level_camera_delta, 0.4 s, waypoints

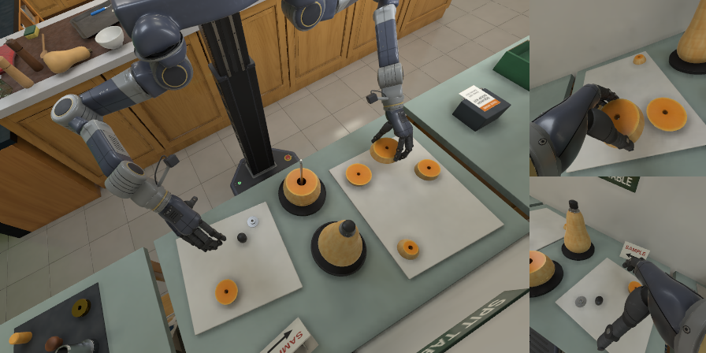R -249 647 234, 29 93 22, 60 0 -80, 96, tips 15 -31 112, 21 123 113, 4 124 114, -13 125 110, -29 118 91. L 320 770 506, -24 94 -23, -57 6 82, 88, tips 14 5 125, 21 -97 126, 4 -100 125, -12 -97 121, -28 -97 106. Base. Camera 866, -12 87 48, 99 14 0

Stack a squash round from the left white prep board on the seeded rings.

R500500500t500499499i500500500m500500500r500500500l499502497 L436446476500510500485t501471502i499516502m500509500r501506500 B500500500
